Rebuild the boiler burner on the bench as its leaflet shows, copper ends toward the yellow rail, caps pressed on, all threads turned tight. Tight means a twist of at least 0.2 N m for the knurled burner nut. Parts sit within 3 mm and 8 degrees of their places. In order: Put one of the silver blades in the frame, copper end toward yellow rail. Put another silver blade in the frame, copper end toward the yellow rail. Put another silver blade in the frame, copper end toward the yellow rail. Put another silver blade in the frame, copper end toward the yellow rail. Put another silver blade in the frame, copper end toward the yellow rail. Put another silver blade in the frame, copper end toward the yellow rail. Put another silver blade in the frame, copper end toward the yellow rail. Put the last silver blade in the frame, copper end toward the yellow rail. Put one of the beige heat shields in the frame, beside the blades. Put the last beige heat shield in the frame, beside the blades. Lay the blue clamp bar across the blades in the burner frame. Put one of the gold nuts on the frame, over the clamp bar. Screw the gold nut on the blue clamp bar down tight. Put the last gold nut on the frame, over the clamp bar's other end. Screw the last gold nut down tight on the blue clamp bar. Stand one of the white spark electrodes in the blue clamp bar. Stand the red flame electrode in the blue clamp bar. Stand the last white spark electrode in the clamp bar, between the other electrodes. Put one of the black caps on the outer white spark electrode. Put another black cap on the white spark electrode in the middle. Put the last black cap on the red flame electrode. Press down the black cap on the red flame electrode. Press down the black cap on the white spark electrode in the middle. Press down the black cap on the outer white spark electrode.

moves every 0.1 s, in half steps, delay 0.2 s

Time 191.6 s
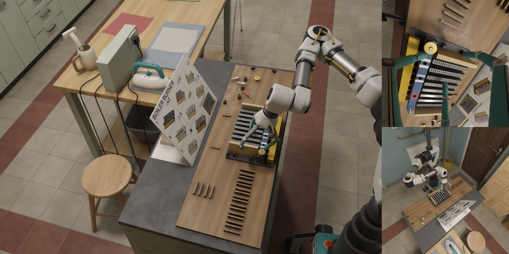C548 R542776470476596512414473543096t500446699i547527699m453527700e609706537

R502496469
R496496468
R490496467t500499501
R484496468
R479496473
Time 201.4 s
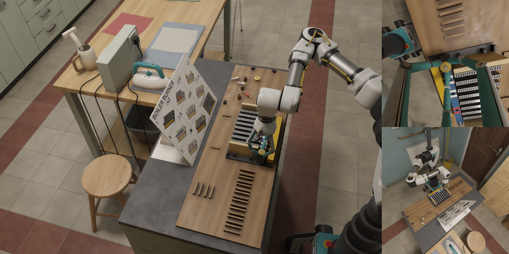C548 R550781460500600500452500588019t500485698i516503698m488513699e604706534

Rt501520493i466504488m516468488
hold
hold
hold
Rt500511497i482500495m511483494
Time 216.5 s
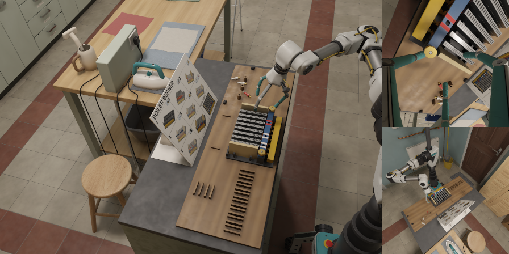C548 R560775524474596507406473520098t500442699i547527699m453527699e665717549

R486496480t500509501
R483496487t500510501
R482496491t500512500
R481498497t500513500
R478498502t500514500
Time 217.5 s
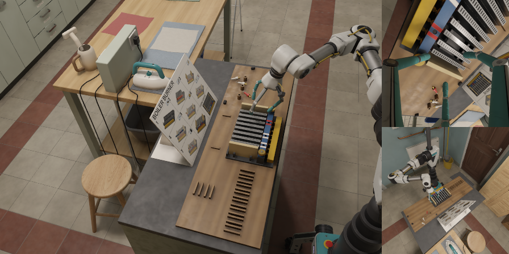C548 R554775518474596506406473521089t500455700i547527699m453527699e657716549

R555496543
R515498560t500496500
R478498559
R467498528
R475496496
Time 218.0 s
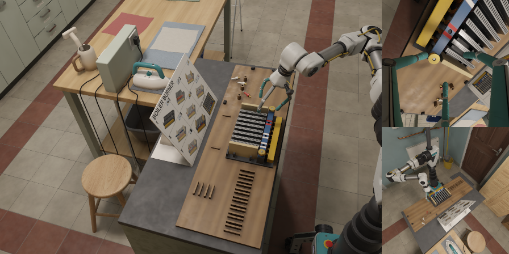C548 R563775524473596506406472521095t500446699i547527699m453527699e668717548

R492496479
R506496477
R509498474
R509496470
R504496469
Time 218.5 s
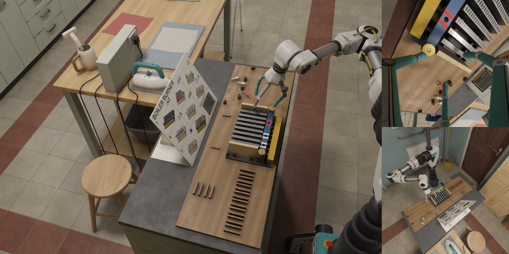C548 R559775526473596507406472520096t500446700i547527699m453527699e665717549

R497496470
R491498475t500506500
R488498480t500508500
R485498484t500510500
R482498489t500511500
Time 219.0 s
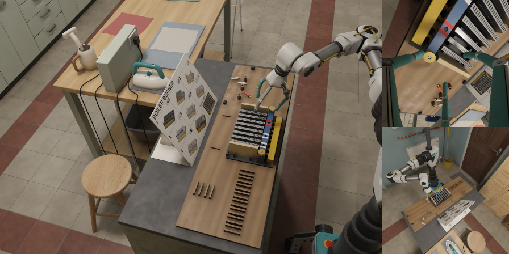C548 R560775521474596506406473520100t500439699i547527699m453527699e663717549

R479498498t500512500
R478498502t500513500
R475498496t500514500
R479498488t500515500
R513498481t500508500
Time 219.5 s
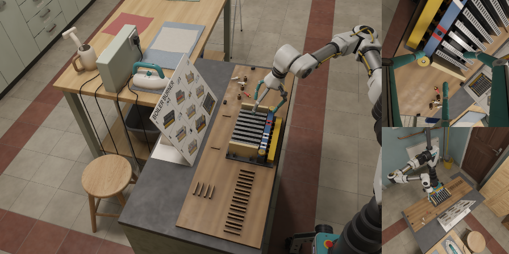C548 R556775518474596506406473521098t500442699i547527699m453527699e658717549

R549498481t500497500
R565496510t500492500
R555496543
R514496563t500496500
R479498561
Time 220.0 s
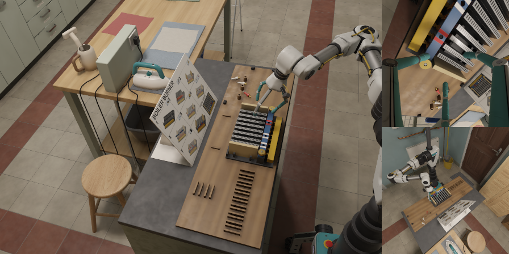C548 R562775518473596507406472521094t500448699i547527699m453527699e666717549

R471498540
R481498518
hold
hold
hold
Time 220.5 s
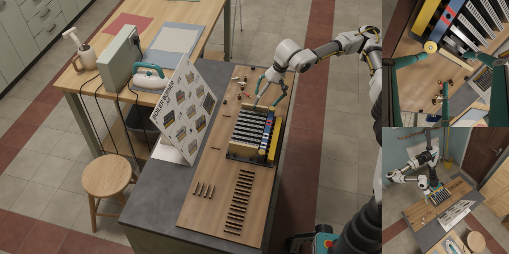C548 R559776528473596506406473521095t500446699i547527699m453527699e666717549

hold
R499496486
R495496474
R499496472
R506498477
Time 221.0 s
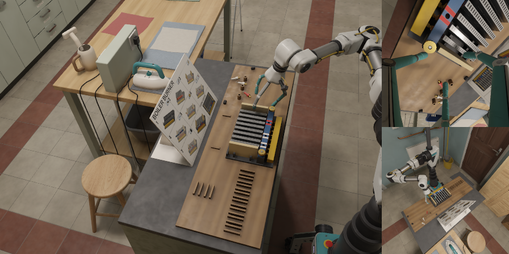C548 R559775527473596506406472521095t500446699i547527699m453527699e665717549

R509498474
R509498472
R502498469
R497498470
R491498475
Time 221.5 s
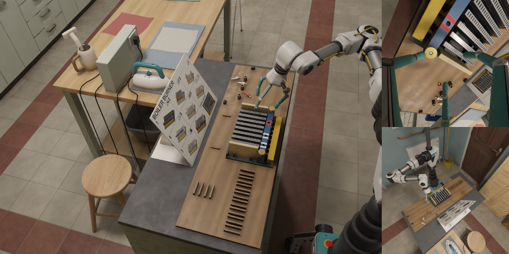C548 R561775523474596507406473520098t500442699i547527699m453527699e665717549

R488496480t500507501
R485496486t500509501
R482498491t500510501
R479498498t500511500
R478498502t500513500
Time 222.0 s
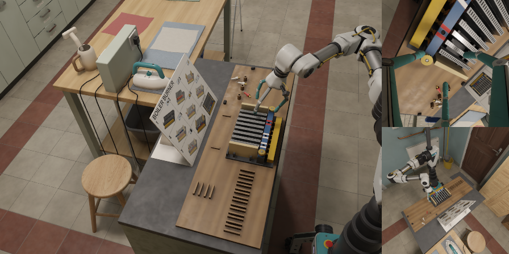C548 R559775519474596506406473521100t500440700i547527699m453527699e661717549

R475498496t500514500
R479498488t500514500
R513498481t500507500
R550496483t500497500
R565496512t500493500
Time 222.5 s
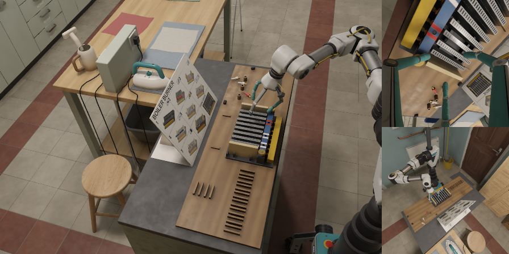C548 R555776517474596506406473521090t500454700i547527699m453527699e657717549

R555496543t500493500
R513498561t500496500
R478498559t500498500
R467498528
R475498496
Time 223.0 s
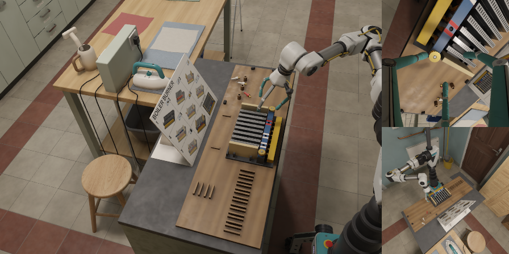C548 R562775525473596506406472521095t500446700i547527699m453527699e668717548

R494496479
R506496477
R509496474
R507496472
R502496469
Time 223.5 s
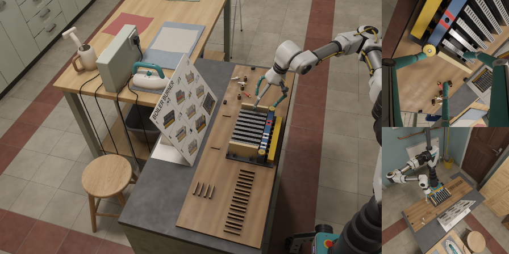C548 R560776525473596507406473520096t500445700i547527699m453527699e665717549

R497496470
R493498475t500506500
R488498480t500508500
R485498484t500510500
R482498489t500511499
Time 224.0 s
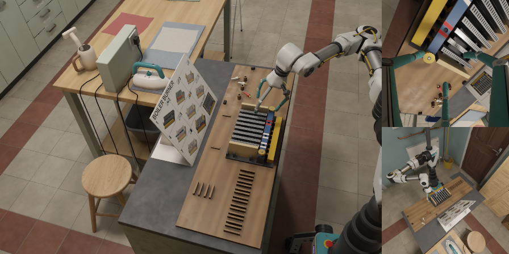C548 R560776520474596506406473520100t500439699i547527699m453527699e663717549

R479498498t500512499
R478498502t500513500
R475496494t500514500
R479496488t500515500
R513498481t500508500
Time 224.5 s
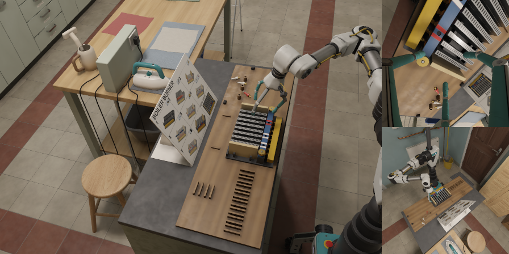C548 R556776518474596506406473522095t500447699i547527699m453527699e658717549

R550498483t500496500
R565496510t500492500
R555496543t500492500
R515498562
R478498559
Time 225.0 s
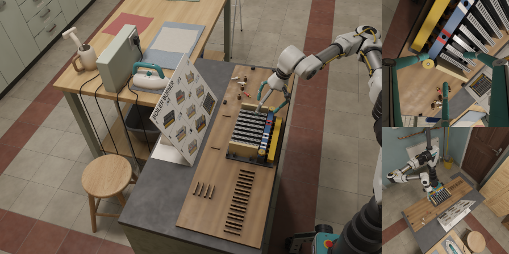C548 R563776520473596507406472521095t500447699i547527699m453527699e666717549

R467498528
R473496497
R492496479
R506496477
R509498474
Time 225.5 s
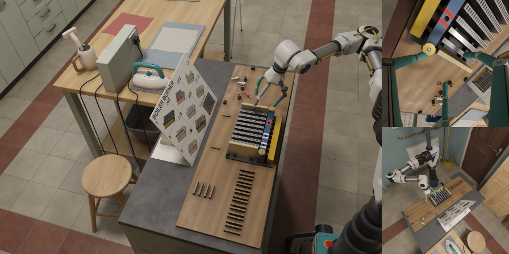C548 R559776526473596506406473521096t500445699i547527699m453527699e665717549

R509496470t500501500
R502496469t500501501
R497496472t500504501
R491498475t500506501
R488498480t500508500
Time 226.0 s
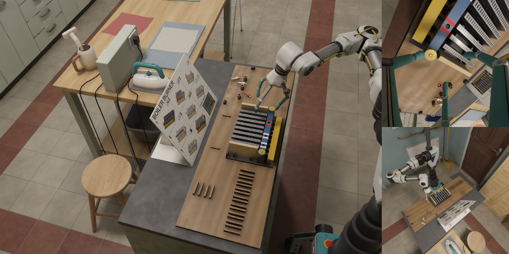C548 R560776522474596507406473520100t500440699i547527699m453527699e664717549

R485498484t500510500
R482498489t500511500
R481498497t500513500
R478498500t500514500
R475498494t500515500
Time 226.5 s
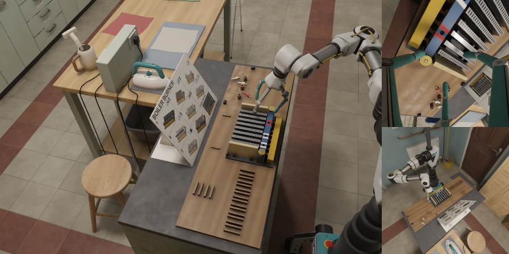C548 R558776519474596506406473521100t500439699i547527699m453527699e660718549

R477498488t500516500
R513498481t500507500
R550496483t500496500
R567496510t500492500
R555496543t500492500
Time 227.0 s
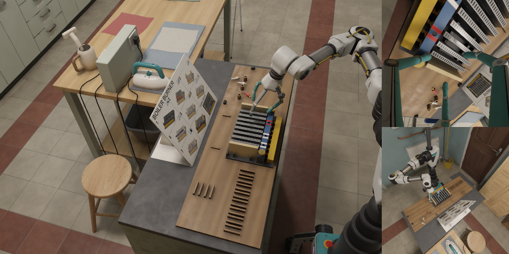C548 R557776517473596506406473521090t500454700i547527699m453527699e660718549

R513498561
R479498561
R471498540
hold
hold
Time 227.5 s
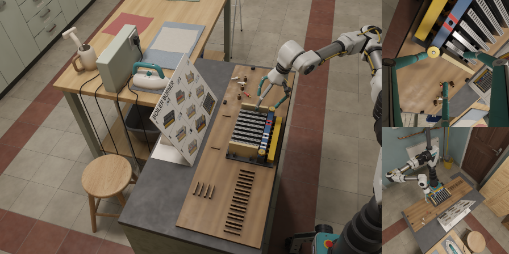C548 R560776527473596506406473521095t500446700i547527699m453527699e667717549

hold
hold
R500498498
R499498492
R494496481
R497496472
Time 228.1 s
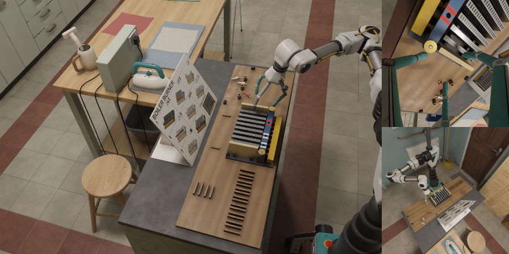C548 R559776528473596506406472521095t500446700i547527699m453527699e666717549

R503496473
R508498476
R509498474
R505498471
R500498469
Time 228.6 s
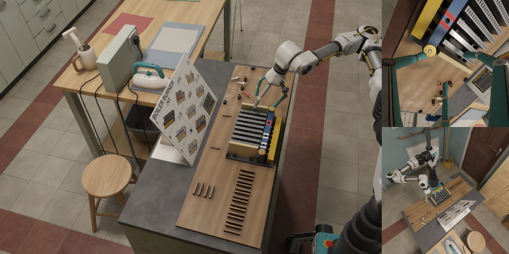C548 R560776525473596507406473520097t500444699i547527699m453527699e665717549

R495498472t500504500
R489498476t500506500
R485496482t500508500
R481496487t500509500
R481496495t500510500
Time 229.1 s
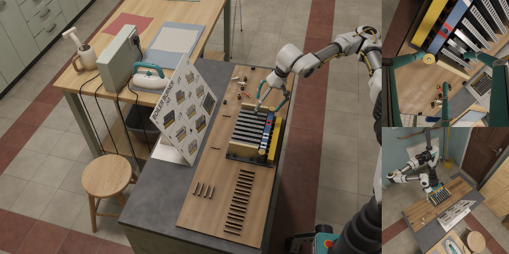C548 R559776520474596506406473520099t500440699i547527699m453527699e662718549

R480498502t500512500
R478498500t500513500
R474496491t500514500
R493496485t500513500
R533498480t500504500
